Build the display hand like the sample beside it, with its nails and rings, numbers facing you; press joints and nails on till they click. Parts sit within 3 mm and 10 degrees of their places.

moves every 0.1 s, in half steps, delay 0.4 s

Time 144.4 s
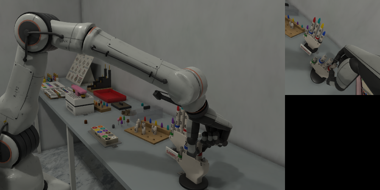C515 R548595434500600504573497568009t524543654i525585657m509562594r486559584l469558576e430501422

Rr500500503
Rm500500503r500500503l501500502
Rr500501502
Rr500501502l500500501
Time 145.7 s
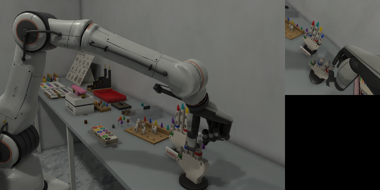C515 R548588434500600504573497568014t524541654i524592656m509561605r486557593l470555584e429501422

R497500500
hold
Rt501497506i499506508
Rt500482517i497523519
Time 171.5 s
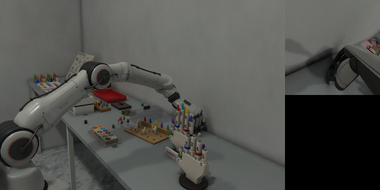C515 R564624550510599509591495459008t525545654i525586657m509563595r486558585l469558576e454541482

R508456486500496500500
R516452472500494500500
R527454452500490500500
R533456434500486500500
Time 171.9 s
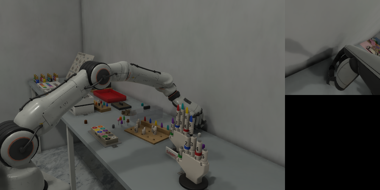C515 R565621550510599509591495459008t525545654i525586657m509563595r486559584l469558576e454540482

R536454411500480500500
R531448395500476500500
R522444386503472500500
R514446384503470500500
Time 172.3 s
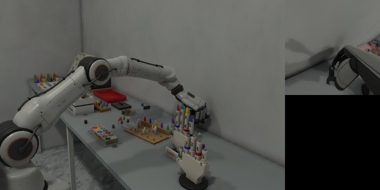C515 R568612544509599509593495463008t525545654i525586657m509563595r486559584l469558576e454535477

R505446385500468500500
R497446386500468500500
R492452393500470500500
R488458397500470500500
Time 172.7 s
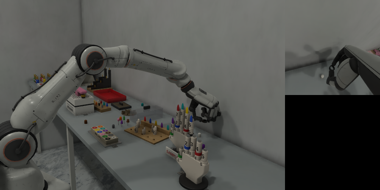C515 R575602523508599511598495481008t525545654i525586657m509563595r486559584l469558576e452522462

R486466401500470503500
R482474403500470503500
R477480402500468503500
R474482399499468502500
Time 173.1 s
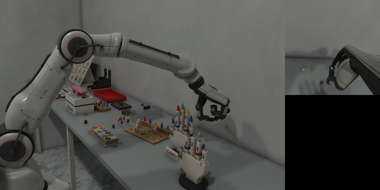C515 R575591499505599512600494505008t525545654i525586657m509563595r486559584l469558576e445511446

R471480397500468500500
R466482393500468503500
R464480386500466503500
R461482387500468503500
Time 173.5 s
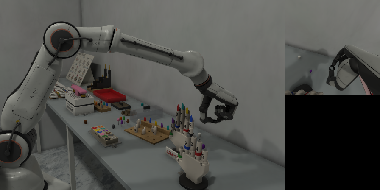C515 R571585478502599513596495528008t525545654i525586657m509563595r486559584l469558576e440506435

R459482393501472506500
R461484407501476506500
R469490423499482504500
R476504443499486504500
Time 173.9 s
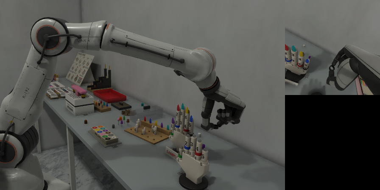C515 R564581454500599513586494550008t525545654i525586657m509563595r486559584l469558576e437504426

R479520458499490504500
R486530476
R493528489
R497518498499498502500
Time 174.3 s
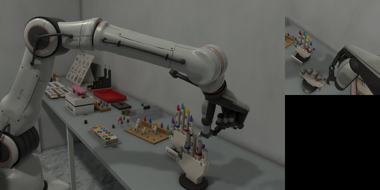C515 R557578435498599513577493564008t525545654i525586657m509563595r486559584l469558576e436504420

hold
hold
hold
hold
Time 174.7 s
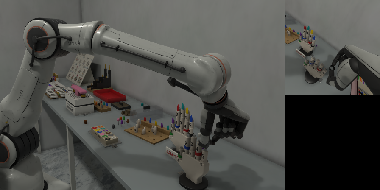C515 R554583426496599513573494568008t525545654i525586657m509563595r486559584l469558576e438505417

R498500503
hold
hold
hold
R489500507
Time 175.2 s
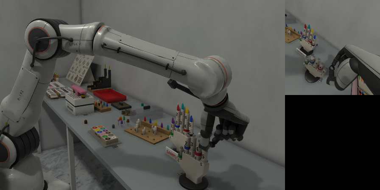C515 R554584426495599513573495568008t525545654i525586657m509563595r486559584l469558576e438505417

R482502514
R482504514
R486508512
R491512508
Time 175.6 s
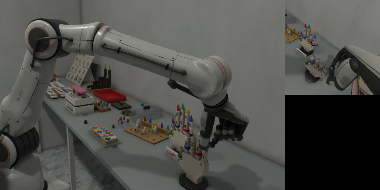C515 R554584427495599513573495568008t525545654i525586657m509563595r486559584l469558576e438505417

R495512504
R497510500
R497508500
R497504500t499502500i501496499m500500499r500500499
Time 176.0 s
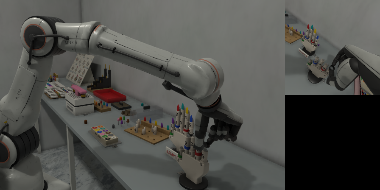C515 R551586429495599513573495568008t525545654i525586657m509563595r486559584l469558576e435504418

hold
hold
hold
R502500501495500506500
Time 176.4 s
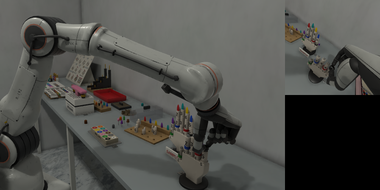C515 R550589430495599513573495568008t525545654i525586657m509563595r486559584l469558576e435504418

R502502501491500511500
R500506503493500509500
R499506502
R499506502
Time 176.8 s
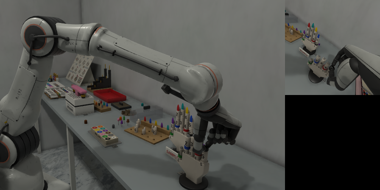C515 R550589429495599512573496568008t524544655i526585657m509563594r486559584l469557576e435504418

R497504500
R497502500
Rt501504499i500498499
hold
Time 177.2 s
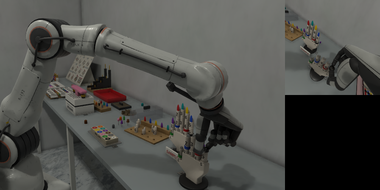C515 R550590429489599508573502568008t524544655i526585657m509563594r486559584l469557576e438505419

hold
R497502500
R499508502
R499514502
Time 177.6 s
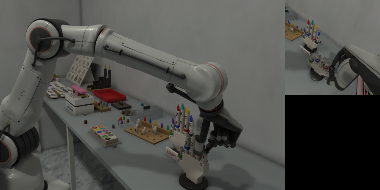C515 R550591429489599508573502568008t524544655i525585657m509563594r486559584l469557576e438505419

R496520502
R497522500
R497520500
R497514500
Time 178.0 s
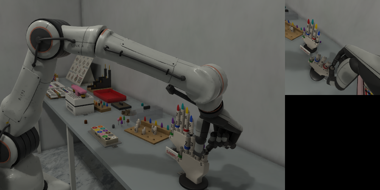C515 R551592429489599508573502568008t524545655i525585657m509563594r486559584l469557576e439505419

R499508502
R499504502
hold
R497498500
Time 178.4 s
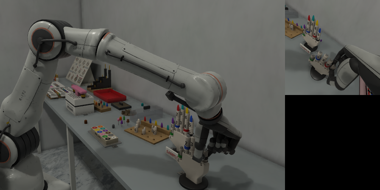C515 R550597429489599508573502568008t524545655i525585657m509563594r486559584l469557576e440506419

hold
Rt500502499
Rt500501500i500499500
Rt500499500i500501500
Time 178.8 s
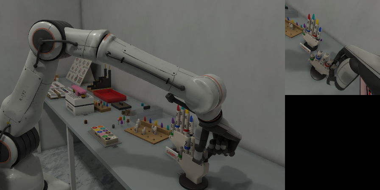C515 R550598429489599508573502568008t524545655i525585657m509563594r486559584l469557576e440506418

Rt500499500
Rt500498500i500502500
Rt500497500i499503500
Rt500496500i499504500
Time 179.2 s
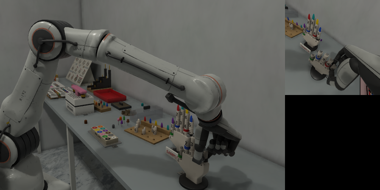C515 R550598429489599508573502568008t524544655i525586657m509563594r486559584l469557576e440506418

Rt500498500i499504500m500499504r500499503l500499502
Rt501500499i500502499m500499508r500501505l501498506
Rm500500508r500500505
Rm500500506r500501504l501499505
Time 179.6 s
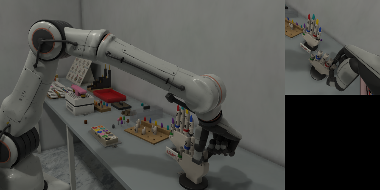C515 R550598429489599508573502568013t524542655i525589657m509563594r486559584l469557576e440506418

Rr500500503
Rm500500503r500500503l500500502
Rr500499502l500500502
hold
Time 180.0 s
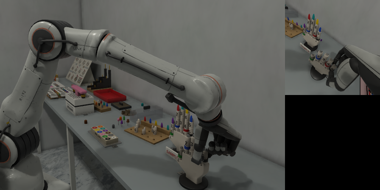C515 R550598429489599508573502568014t524541654i525592656m509562602r486559589l470555581e440506418

R499494502r500499501
R499482502r500499501
R497466500
R496446505
R495436509
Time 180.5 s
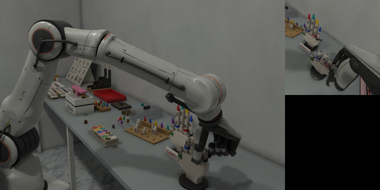C515 R550598429489599508573502568014t525541654i525592656m509562605r486558593l469555585e440506418

R497454508
hold
hold
hold
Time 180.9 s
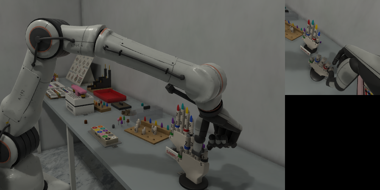C515 R550589430489599508573502568014t525541654i525592656m509562605r486557594l469555585e438505419

Ri500500501
Rt500497506i498506508
Rt500482518i497523519
Rt500460522i496543519
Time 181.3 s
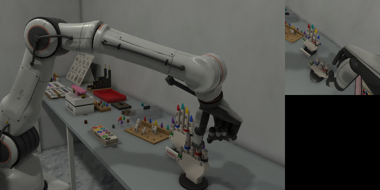C515 R550586431489599508573502568014t525541654i525592656m509562605r486557594l469555585e437504419

Rt500452513i499542510
Rt497465502
Rt497484498i501513498
Rt498494499
hold
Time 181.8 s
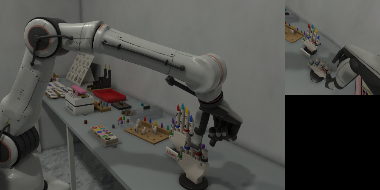C515 R550586431489599508573502568048t525521673i521619676m509562605r486557594l469555585e437504419

hold
hold
hold
hold
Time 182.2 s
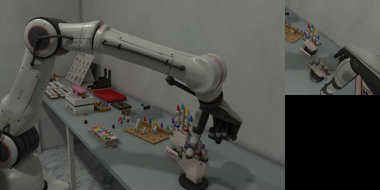C515 R550586431489599508573502568098t522486675i521648676m509562605r486557594l469555585e437504419

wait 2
R496490512t500504501i500489502
R492478527500500497500t499510501i500483502
R486464547498502496500t499512501i500484501
R484452563496502495500t500513500i500489500
R480438581495502494500t500511500i500489500
R475430594495502494500t500512500i500488500
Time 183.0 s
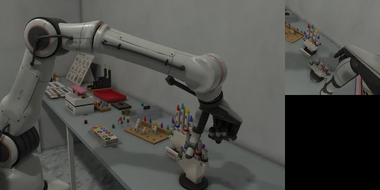C515 R550585431489599508573502568096t522486676i521645677m509562605r486557594l469555585e437504420

R472432605493502492500t500512500i500489500
R471444609493502489500t500511500i500489500
R471460616493504489500t500510500i500488500
R468478620493504489500t500510500i500488500
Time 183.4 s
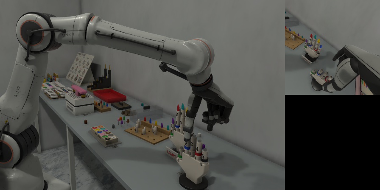C515 R547576445493600506574501567070t521502677i521625678m509562605r486557594l469555585e429501424

R467496621493504487500t500510500i500488500
R467506624493504487500t500510500i500487500
R468526617493502487500t500510500i500487500
R469544615494502488500t500511500i501487500
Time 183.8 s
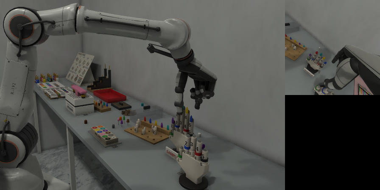C515 R541564468499600500576500565048t521516677i521610678m509562605r486557594l469555585e418498429

R470558611494502488500t500511500i500494500
R472566605496504489500t500511500i500494500
R473572603496504489500t500511500
R473574603495502491500t500501499i500497499
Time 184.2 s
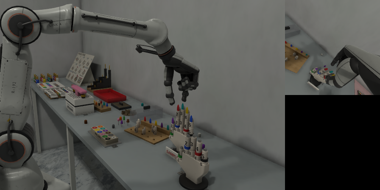C515 R535565494508599493578498563028t521529677i522594678m509562605r486557594l469555585e413497433

R473570598496500492500t501512496i502486495m500500498r500500498l501501498
R476564587498502493500t500502500i500499500m499500500r500500501l501500500
R481554571499502494500m500500501r500500501
R488546551500500497500t499498502i499507502m500500501
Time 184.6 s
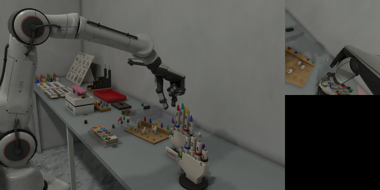C515 R530579518516598488579495561009t521543677i522585679m509562605r486557594l469555585e416498440

R495536526t500504499i500497499
R497530508501500498500t500503500i500501500
R498516499
hold
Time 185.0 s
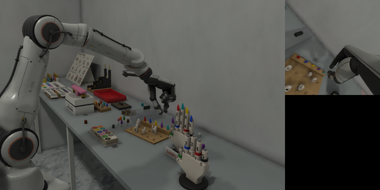C515 R525593537521597484580493560003t522547676i523581678m509562605r486557594l470555585e422502451

hold
hold
hold
hold
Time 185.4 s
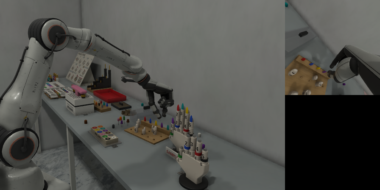C515 R524599541522596484580492560001t521549676i523582678m509562605r486557594l470555585e423504454

R501498496
hold
hold
hold
R500508497500506500500
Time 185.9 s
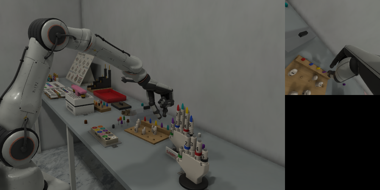C515 R524599541522596484580492560001t521549677i523583678m509562605r486557594l470555585e423504454

R501518496500510500500
R500522497500510500500
R498522496500508500500
R498524496
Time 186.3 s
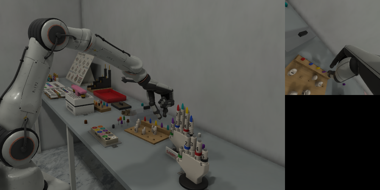C515 R525599541521596484580492559001t521549677i523583678m509562605r486557594l470555585e423504454

R500526497
R500518497
R500510497
hold
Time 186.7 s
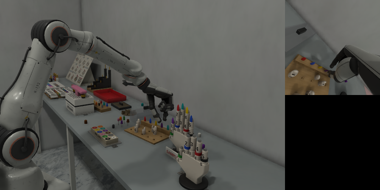C515 R525605540520596482584493554001t521549677i523583678m509562605r486557594l470555585e425505457

R498500499
Rt500502500i500498500
Rt500505500i500496500
hold
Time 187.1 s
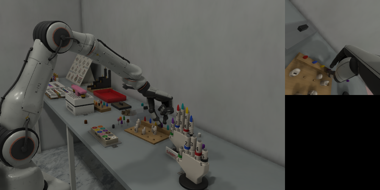C515 R525608540520596482584492554001t521549677i523583678m509562605r486557594l470555585e426505458

Rt500505500i501496500
Rt500504500i501496500
Rt500504500i501496500
Rt500501500i500499500
Rt500504498i500496498m500500498r500500498l500500499
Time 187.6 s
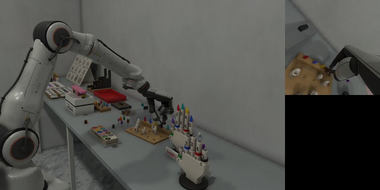C515 R525609540520596482584492554000t522554677i523579678m509562605r486557594l470555585e426506458

Rt501508497i501493497m500499495r500500496l501500496
Ri501492497r500500496
Rm500500495r500500496l501501496
Rm500500495r500500496l501501496
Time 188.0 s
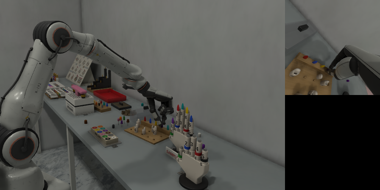C515 R525608540520596482584492554000t522556677i523577679m509562605r486557594l470555585e426505458

Rr500500496
Rm500500496r500501496l500501497
Rm500500496r500501496l500501497
hold
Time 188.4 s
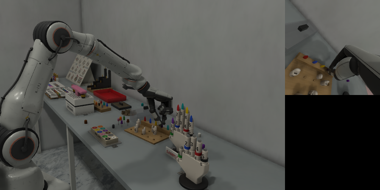C515 R525609540520596482584492554000t522557676i523576678m509561599r486557589l470556580e426506458

R498484499m500500496r499501496l500501497
R498468499500498500500
R497458498500488500500m500501497r499502498l500501498
R494458495500478500500
